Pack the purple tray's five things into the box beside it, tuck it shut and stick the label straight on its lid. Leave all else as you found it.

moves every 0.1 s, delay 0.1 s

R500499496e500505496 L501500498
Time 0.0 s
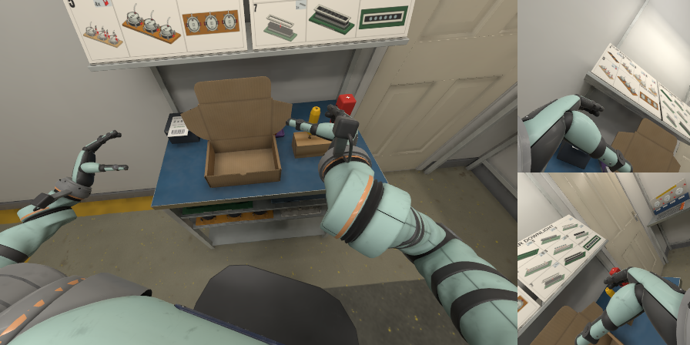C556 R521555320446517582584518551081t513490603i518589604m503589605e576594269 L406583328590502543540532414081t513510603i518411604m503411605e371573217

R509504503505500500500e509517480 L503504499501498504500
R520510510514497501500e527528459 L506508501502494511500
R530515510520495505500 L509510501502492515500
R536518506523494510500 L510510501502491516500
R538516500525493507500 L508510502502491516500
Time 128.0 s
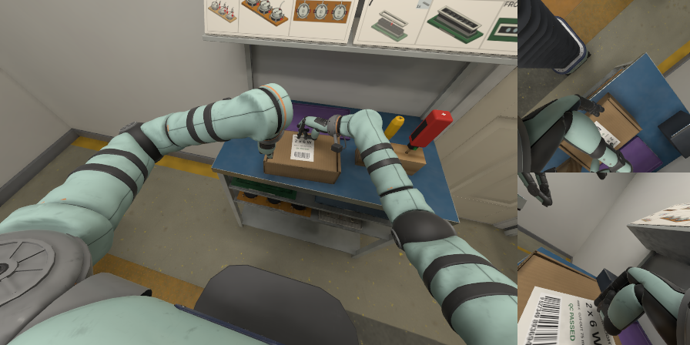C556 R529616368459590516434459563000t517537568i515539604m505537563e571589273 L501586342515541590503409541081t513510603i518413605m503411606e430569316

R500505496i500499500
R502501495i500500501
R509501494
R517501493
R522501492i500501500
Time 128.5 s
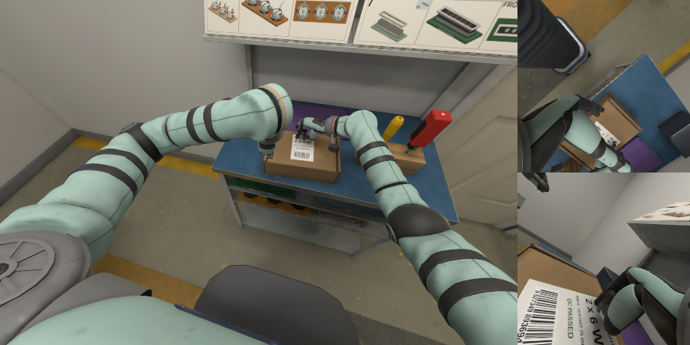C556 R529618370459590517434458563000t517537568i515540605m505537563e570589275 L501586343515541590503409541081t513510603i518413605m503411606e430570317

R523501490
R521500489i499501500
R517500490
R510500493
R504500495
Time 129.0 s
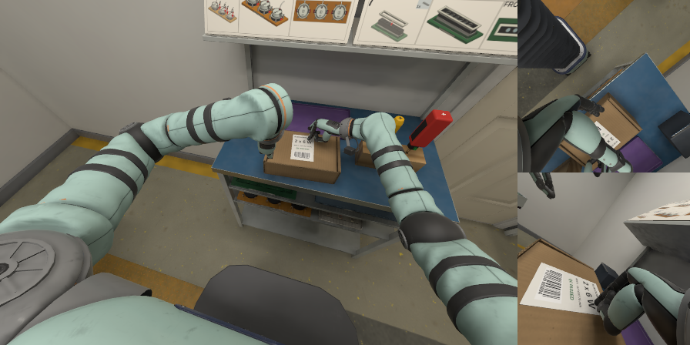C556 R540619367459590517434458563000t517537568i514540605m505537563e576590271 L501586343515541590503409541081t513510603i518413605m503411606e430569317

hold
hold
R500501486
R497502476
R492502477
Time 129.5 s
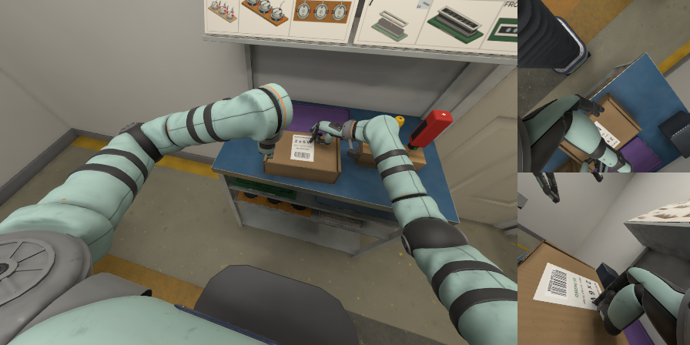C556 R540619365459590517434458563000t517537568i514540605m505537563e577592269 L501586343515541590503409541081t513510603i518413605m503411606e430569316

R486502484
R480502493
R475502500
R475502502i499502501e487490516
R477502498e493490513
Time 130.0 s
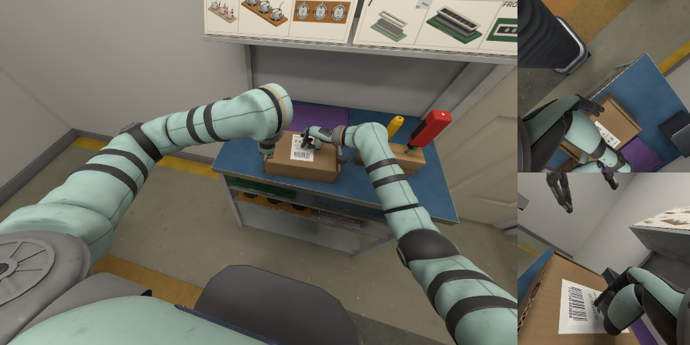C556 R530619360459590517435458563000t517536568i515538604m505537563e576598265 L501586343515541590503409541081t513510603i518413605m503411606e430569317

R485503488
R491503479i499503501
R498503477
R507503480i500498499
R516502486
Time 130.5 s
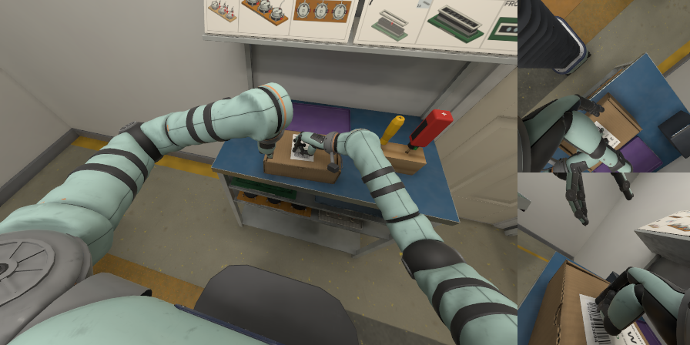C556 R525619353459590517435458563000t517537568i514544606m505537563e578600261 L501586342515541590503409541081t513510603i518413605m503411606e430569317

R523502491i500498499
R526502492i500497499
R525501493i500496499
R517496494i501494498
R510488495
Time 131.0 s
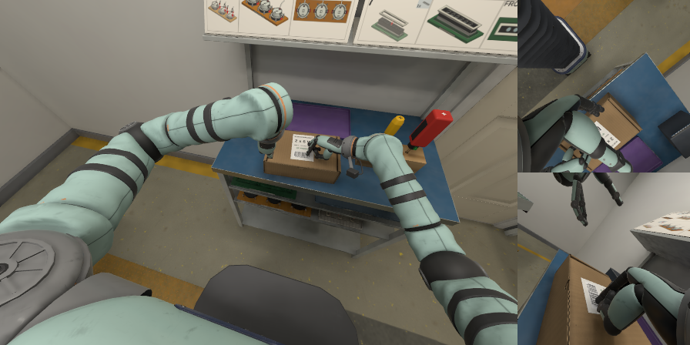C556 R537619349459590517435458563000t517537568i514544606m505537563e585601256 L501586343515541590503409541081t513510603i518413605m503411606e430569317

R511479493i500497499
R515472489i500498500
R522468486
R527467484i500501500
R526470485
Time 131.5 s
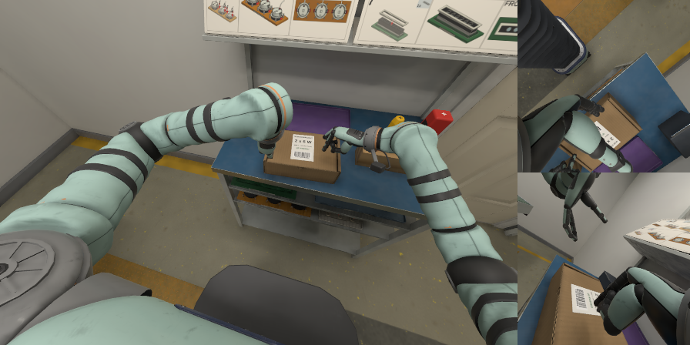C556 R546605344460590517434459563000t517537568i515538604m505537563e594597253 L501586342515541590503409541081t513510603i518413605m503411606e430569317

R522474487i500501500
R512485492
R503495497
hold
hold
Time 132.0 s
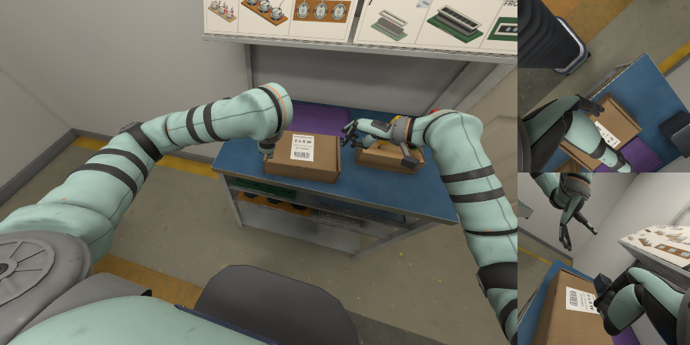C556 R554596340459590517434459563000t517536568i515537604m505537563e602592250 L501586343515541590503409541081t513510603i518413605m503411606e430569317

hold
R500500498
Rt500501501i499504501
Rt500500512i499516504m500501509
Rt498486531i498533504m499511528
Rt496462535i501543502m498537540
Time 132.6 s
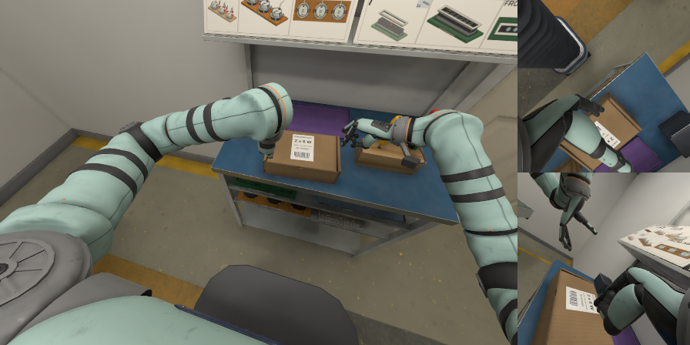C556 R554596340459590517434459563000t517537571i514541605m505536565e602592250 L501586342515541590503409541081t513510603i518413605m503411606e430569317

Rt496457522i503536498m499548531
Rt498466506i503525496m500536514
Rt499483498i503513496m500520501
Rm500510500
hold
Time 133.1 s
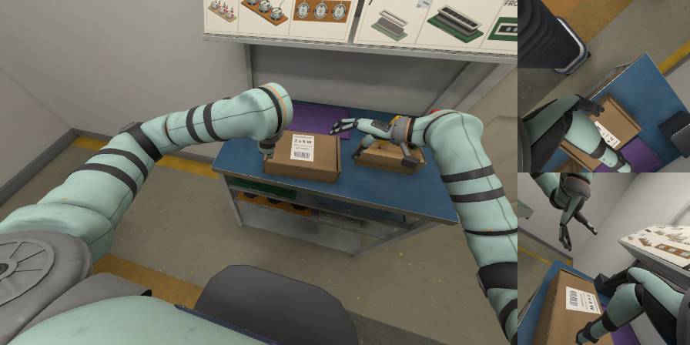C556 R554596340459590516434459563079t513492604i517586605m504583605e602592250 L501586342515541590503409541081t513510603i518413605m503411606e430569317

hold
Rt500499500
hold
hold
hold
hold
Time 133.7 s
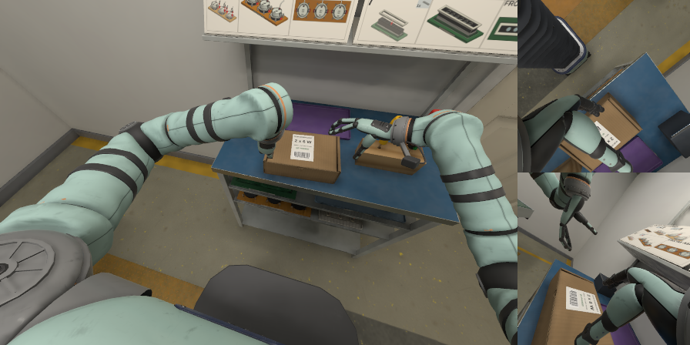C556 R554596340459590516434459563081t513489603i518586605m504589606e602592250 L501586342515541590503409541081t513510603i518413605m503411606e430569317

hold
hold
hold
hold
hold
